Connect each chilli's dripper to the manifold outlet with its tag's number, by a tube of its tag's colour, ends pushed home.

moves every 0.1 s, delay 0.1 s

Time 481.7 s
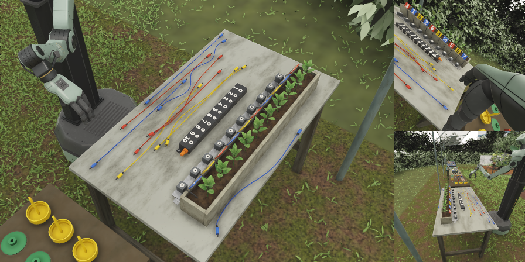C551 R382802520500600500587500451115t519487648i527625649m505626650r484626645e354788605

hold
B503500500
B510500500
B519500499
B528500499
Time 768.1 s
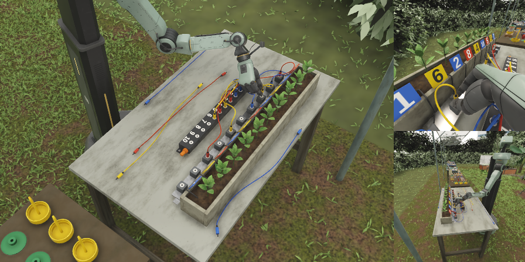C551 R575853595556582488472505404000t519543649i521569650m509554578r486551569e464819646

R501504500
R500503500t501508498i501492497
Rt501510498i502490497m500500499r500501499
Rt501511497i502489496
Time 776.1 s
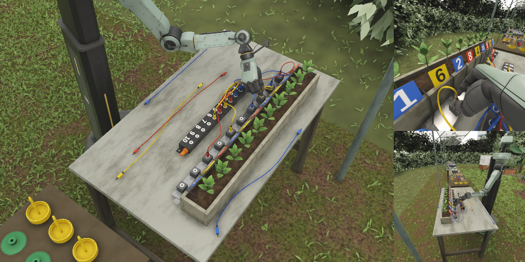C551 R574851596548587486471500404006t519538649i521574650m507552590r486548580e468817647

R477478519
R475475525500498502500
R473477526502492510500
R470482524504486517500
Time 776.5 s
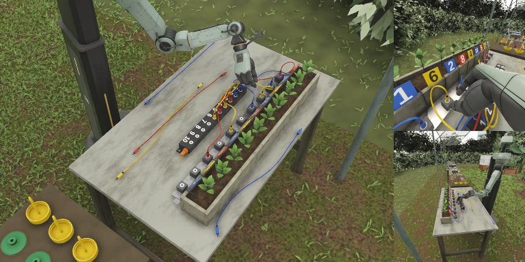C551 R564842604546588487474500403006t519538649i521574650m508553590r486548580e461821650

R465489519503483521500
R461497515502483522500
R459504513501482522500
R459507512499481521500
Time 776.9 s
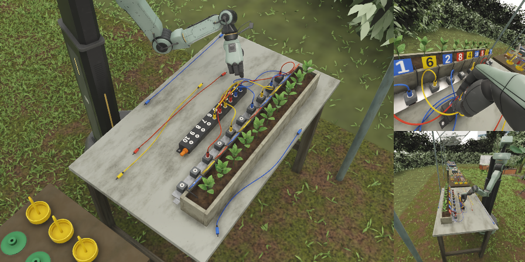C551 R547838613519598499499499400006t519538649i521574650m508553590r486548580e456824651

R458509511496481519500
R457510511493480517500
R457510512491480516500
R458510512490481517500
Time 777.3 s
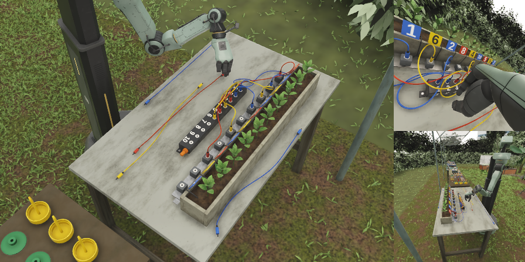C551 R525843618490599490533494406006t519538649i521574650m508553590r486548580e442830654

R459511513489482518500
R458511513489483520500
R458511513489484522500
R459512513488486522500
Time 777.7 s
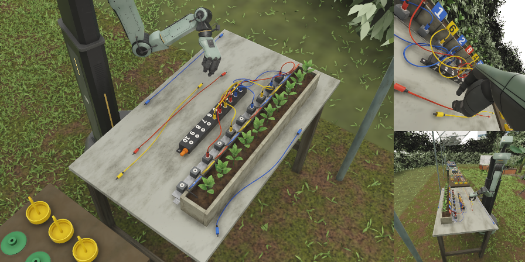C551 R507846623470591471557492418006t519538649i521574650m508553590r486548580e426834656

R461514513487486519500
R464514512488487515500
R471515509491491512500
R479516505494496510500
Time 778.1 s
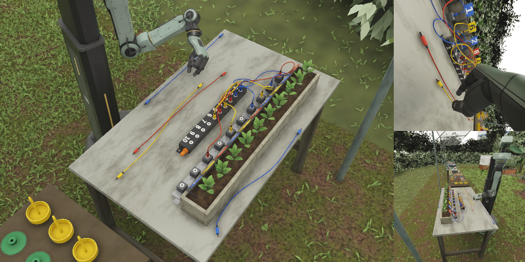C551 R489852627456572446575495434006t519538649i521574650m508553590r486548580e410835654

R489516502498501507500
R497514501500503504500
R500508501
R500502500500501501500
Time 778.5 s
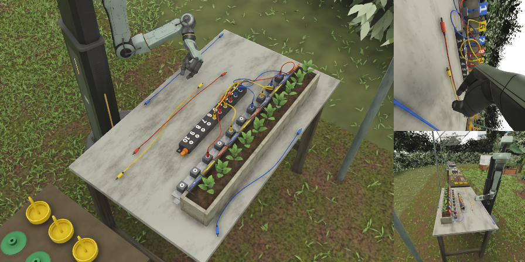C551 R485857628450567445574499433006t519538649i521574650m508553590r486548580e409835654

hold
hold
hold
B494500500
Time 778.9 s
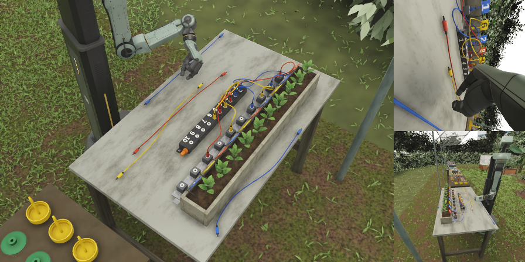C551 R485857628450567445574500432006t519538649i521574650m508553590r486548580e409835654

B482500500
B470500500
B460500500
B453500500
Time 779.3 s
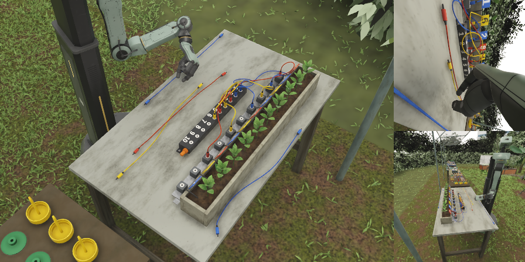C551 R476857621450566445574500432006t519538649i521574650m508553590r486548580e400835648

B448500500
B446500500
B447500500
B451500500
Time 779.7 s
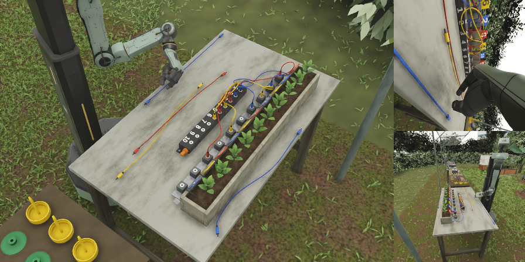C551 R456857608450567445574499432006t519538649i521574650m508553590r486548580e380835634

B458500500
B467500500
B479500500
B491500500
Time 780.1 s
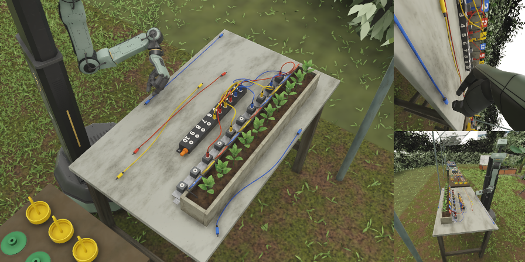C551 R443857599450567445574499432006t519538649i521574650m508553590r486548580e368835626

hold
hold
R502508503 B500500500
R502515504
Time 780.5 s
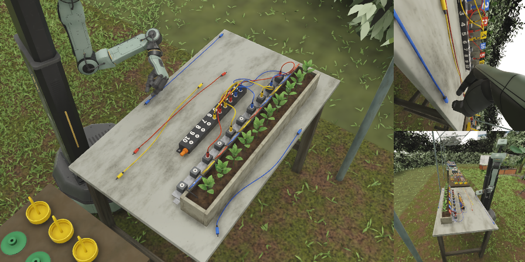C551 R444860600450567445574500432006t519538649i521574650m508553590r486548580e368835626

R503518503
R503518503
R502516503
R501513501501500500500
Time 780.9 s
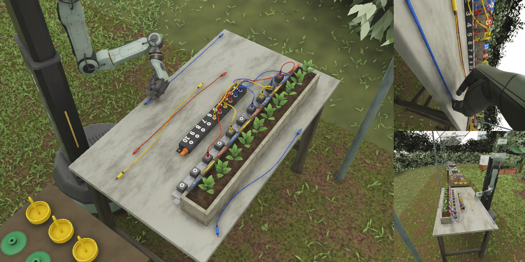C551 R445866601450566445574499432006t519538649i521574650m508553590r486548580e368835626

R499508500
hold
Rt500504500i500496500
Rt500505500i501495500
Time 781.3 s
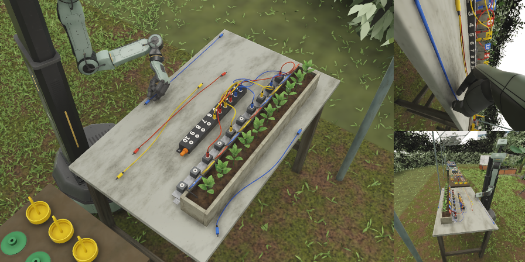C551 R445868601450567445574499432005t519540649i521574651m508553590r486548580e368835626

Rt500505500i501494500
Rt500505500i501493500
Rt500504500i501492499
Rt500504500i501490499
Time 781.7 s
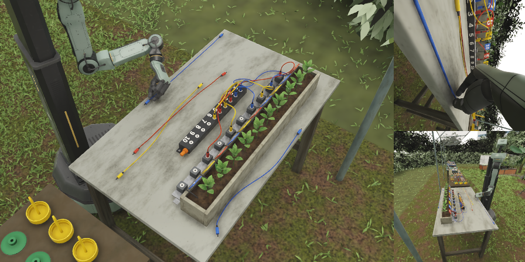C551 R445868601450567445574499432000t520546649i521572652m508553590r486548580e368835626

Rt500505500i502489498
Ri502489498
Rt500505500i502488497
Rt500505500
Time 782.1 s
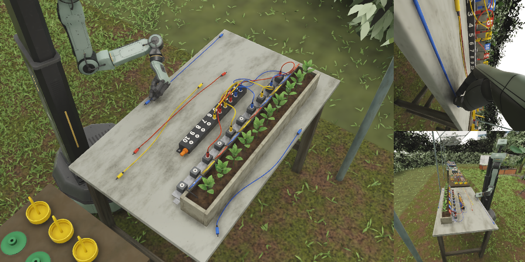C551 R445868601450567445574499432000t520549649i521569652m508553590r486548580e368835626

R497502496t500503499i502491498
R494499489t500507497i502486496m500499497r500500498
R490497479501499501500t501511496i503483495m500499496r500500496
R488495469500497500500
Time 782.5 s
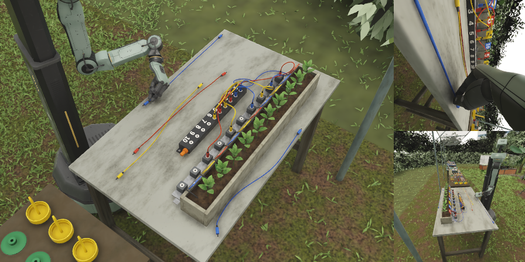C551 R443867596450567445574500433000t520549649i522566651m508552588r486548578e365835625

R485495463500496500500t500511496m500500496r500500496
R483498459500496500500t500513496m500500496r500500497
R483499457499495500500r500500497
R483499456499495500500i502485495m501500496r500501497
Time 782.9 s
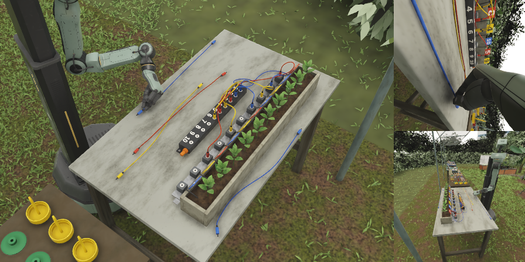C551 R436866578453567442578501437000t520549649i522566651m508552583r486548574e352833625

R486500465499496500500m501500496r500501497
R493500482r500501497
Rm500500496r500501497
Rt500510496i502485495m500501497r500501497
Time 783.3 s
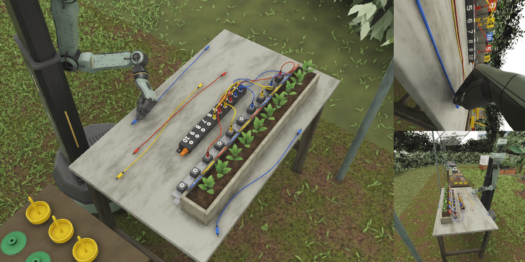C551 R433866569455567441580500440000t520550649i522567652m509552578r486550569e347832628

Rt500507498i502488497r500501498
Rt500506498i502490497m500501501r500501500
Rm500500502r500500502
Rm500500503r500500503
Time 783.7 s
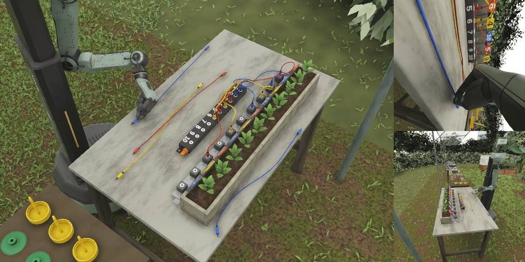C551 R433866569455566440580500440000t520550649i522567652m509553578r486551569e347832628

hold
R501500496500501500500m500500502
R504499487499503500500
R508499478499505501500r500499501
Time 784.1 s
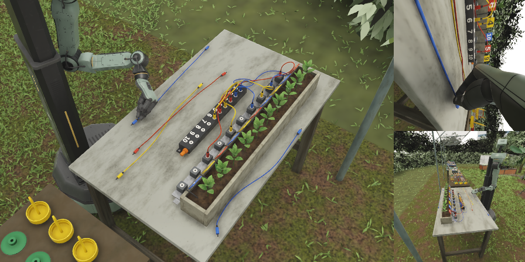C551 R434866565453566441578500438000t520550649i522567652m508553580r486551571e349833629

R510499470499507501500i502489497
R506499465498509501500
R497500463498510502500t500507497i502487496m500500499r500500499
R489500464498509502500t500509497i501487496m500500498r500501498
